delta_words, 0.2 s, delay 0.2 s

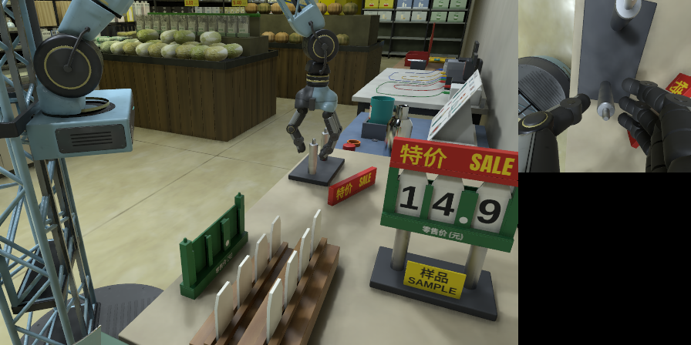R 156 365 1015, 0 100 0, 95 0 -32, 42, tips 0 -34 176, 30 33 178, 0 32 178, -30 34 178. Camera 466, 0 40 92, 100 0 0

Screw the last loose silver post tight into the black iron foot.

R near 1 ccw 50 open 1t500500500i500499500m500501499r500499500
